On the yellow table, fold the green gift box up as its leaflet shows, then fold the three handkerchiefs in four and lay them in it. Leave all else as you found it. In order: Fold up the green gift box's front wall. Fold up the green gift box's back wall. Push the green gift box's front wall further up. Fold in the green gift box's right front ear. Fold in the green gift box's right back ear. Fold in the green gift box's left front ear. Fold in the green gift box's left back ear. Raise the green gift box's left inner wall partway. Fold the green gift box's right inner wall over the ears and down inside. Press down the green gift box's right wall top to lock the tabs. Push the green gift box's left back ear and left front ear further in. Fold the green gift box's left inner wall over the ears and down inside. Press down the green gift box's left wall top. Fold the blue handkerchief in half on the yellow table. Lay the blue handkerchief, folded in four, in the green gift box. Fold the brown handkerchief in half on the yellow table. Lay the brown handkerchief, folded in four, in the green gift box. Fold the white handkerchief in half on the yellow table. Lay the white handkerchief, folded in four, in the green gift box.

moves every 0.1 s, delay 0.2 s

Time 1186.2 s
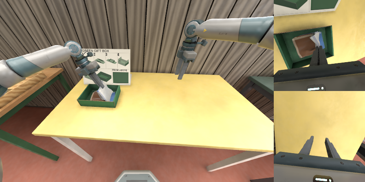C541 R570585381500600500500500400049e620514311 L441601371535594498594465493003e364550308 E500541

L493504499499499496500
L492505499500500496500
L491506499500500495500
L490507500500500495500
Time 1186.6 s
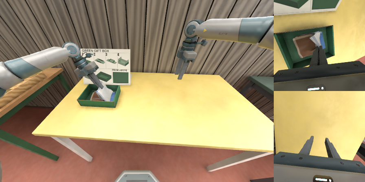C541 R570585381500600500500500400049e620514311 L439603371538592497592462493003e362551306 E500541

L490507500500500494500
L490507500499499494500
L490508500499500494500
L489508500499500494500
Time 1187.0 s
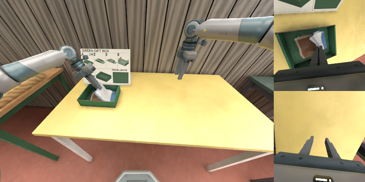C541 R570585381500600500500500400049e620514311 L436606372544590497590456494003e360554303 E500541

L489508500500500494500
L489508500500500494500
L489508500500500494500
L489509499500500494500
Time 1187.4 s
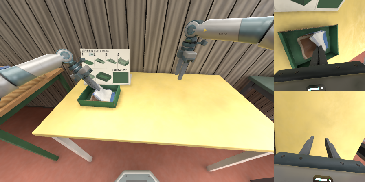C541 R570585381500600500500500400049e620514311 L432608372550587496587450494003e358558300 E500541

L489509499500499494500
L491509499500500494500
L491509500500500494500
L492508500500500494500
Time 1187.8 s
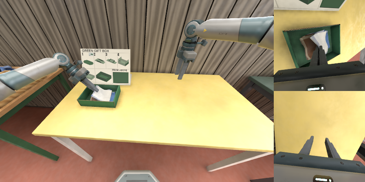C541 R570585381500600500500500400049e620515311 L429612372555583496583444494003e355561298 E500541

L492508500499500495500
L493508500499500495500
L494508499500500496500
L495507499500500496500
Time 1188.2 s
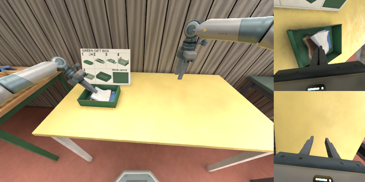C541 R570585381500600500500500400049e620515311 L426615373560579495579439495003e355564296 E500541

L496506499500500497500
hold
L499502499500500499500
hold
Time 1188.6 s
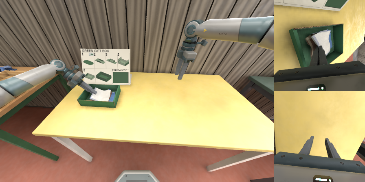C541 R570585381500600500500500400049e620515311 L424617372564577495577436495003e354566295 E500541

hold
hold
L503497499500500500510e502496503
L505496499500500500519
L506494499
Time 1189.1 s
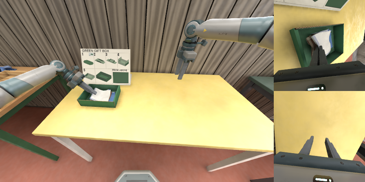C541 R570585381500600500500500400049e620514311 L424618373564577495577436495003e354566295 E500541

L506494499
L502492499
L497490499
L491486500
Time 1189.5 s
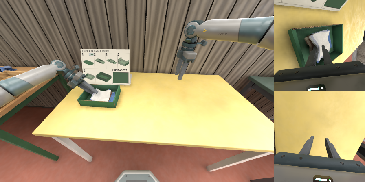C541 R570585381500600500500500400049e620515311 L426616373564577495577436495022e354565295 E500541

L487483500
L485479500
L484478500500500500503
L487480500500500502500
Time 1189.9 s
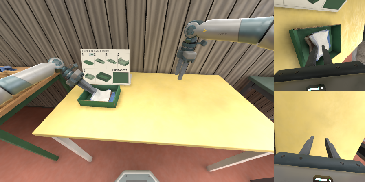C541 R570585381500600500500500400049e620515311 L423612373564577495577436495022e354563295 E500541

L491484500501500505504
L495486500501500507500
L497486499501500509505
L498486499501500510500
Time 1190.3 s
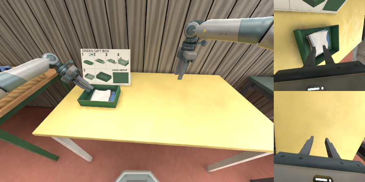C541 R570585381500600500500500400049e620515311 L419606373562579495578438495029e353560294 E500541

L498484499501500511505
L497483499501500511500
L497482499501500512506
L498481499501500513500
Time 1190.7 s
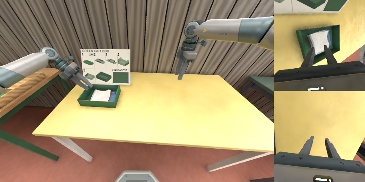C541 R570585381500600500500500400049e620515311 L418602373553585496585447494039e354556296 E500541

L499481499501500513506
L500480499501500513500e510479511
L502480499501500513506
L504480499501500513500
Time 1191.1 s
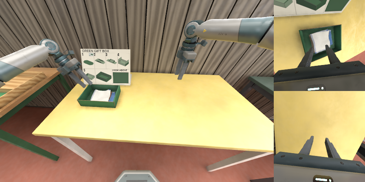C541 R570585381500600500500500400049e620515311 L417597373541591497591459494051e356550298 E500541

L505480498501500513505
L506481498501500513500
L508482498501500512505
L508482499501500511500
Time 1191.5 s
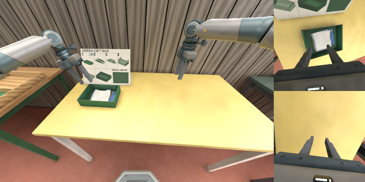C541 R570585381500600500500500400049e620514311 L418590373527596498596473493062e360543302 E500541

L509484499501500510503
L508485499501500509500
L507487498500500508500
L505490498500500506500
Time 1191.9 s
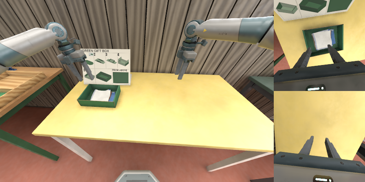C541 R570585381500600500500500400049e620514311 L420585373515599500599485493070e364538305 E500541

hold
hold
hold
hold
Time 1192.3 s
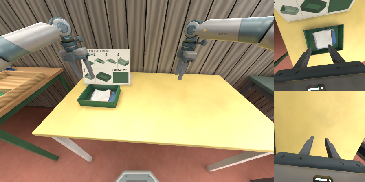C541 R570585381500600500500500400049e620514311 L422582373509600500599491493070e366536307 E500541

R500498495500500500508 L500497494500500500505
R500497490500500500517 L500495487500500501512
R500496485 L500492481
R501495482500500500511 L500491476500500501508
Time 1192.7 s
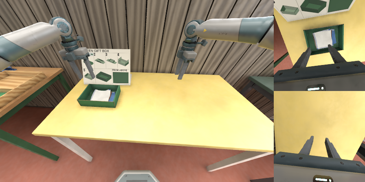C541 R570585380500600500500500400066e620514311 L422582372509600499599491493082e365536306 E500541

R501495480 L500490473500500502500
R501495479500500500512 L499489471500500502509
R500495477 L499488470500500502500e491493488
R500495476500500500512 L500488469500500502509e491491487
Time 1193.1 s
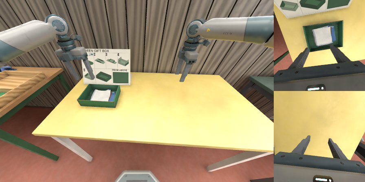C541 R570584375500600500500500400089e624513308 L422579365507600500600493493099e362535303 E500541

R500495476 L499488468500500502500e492492488
R500494476500500500511 L500488467499500502508
R500495476 L499488468499500502500
R500495477500500500509 L499488469499500502507
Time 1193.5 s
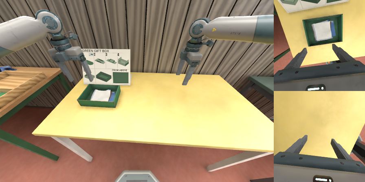C541 R570583368500600500500500400112e628512304 L421576355504600501600496493116e359533298 E500541

R500495478 L500489471500500502500
R500495479499500500507 L500489472500499502505e495490489
R500496481e505496492 L500490475e496489490
R500496484 L500492478499500502500
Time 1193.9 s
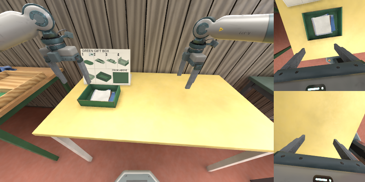C541 R570581361501600501500501400128e631512300 L421572346502600500600498493128e356531294 E500541

R500497489 L500494485
hold
hold
hold
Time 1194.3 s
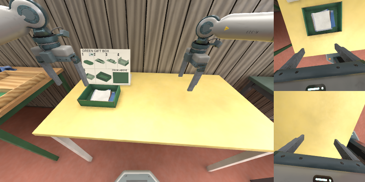C541 R570580356501600500500500400128e632510298 L421570340500600500600500494128e355528292 E500541

hold
hold
R501499499
hold
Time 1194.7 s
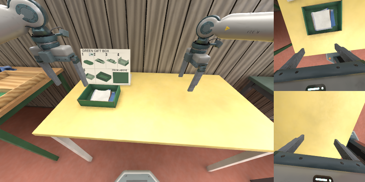C541 R570580356501600500500500400128e632510298 L421570339500600500600500494128e355528292 E500541

R501499499
hold
hold
hold
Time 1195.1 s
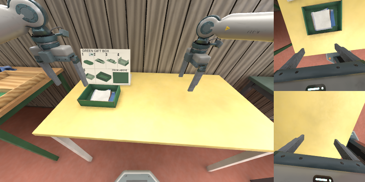C541 R570580356501600500500500400128e632510298 L421570339500600500600500494128e355528292 E500541

done
